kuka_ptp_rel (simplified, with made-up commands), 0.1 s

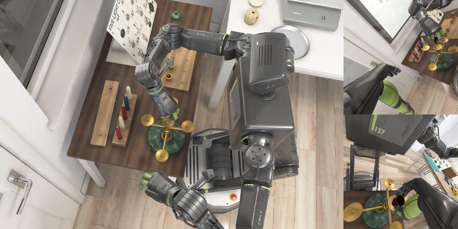R joints 76 22 -61 102 112 -95 -53, 343 -7 263, 1 -1 -100, -72 70 -1, 22, tips 15 28 124, 24 65 125, 6 66 125, -10 43 56, -22 42 51. L joints 71 79 -27 115 108 -94 1, 361 325 399, 0 0 -100, -77 64 0, 96, tips 15 12 123, 21 -106 124, 4 -106 125, -13 -107 122, -28 -104 102. Torso joints 405. Base. Camera 382 533 1448, -4 -41 -91, -100 -1 5

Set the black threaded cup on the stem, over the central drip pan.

R: PTP_REL {A1 0.05, A2 -0.61, A3 -0.04, A4 -0.63, A5 0.17, A6 -0.16, A7 -0.36}
R: GRIP(7.5)
L: PTP_REL {A1 0.06, A2 -0.08, A3 -0.01, A4 0.04, A5 -0.04, A6 -0.05, A7 0.09}
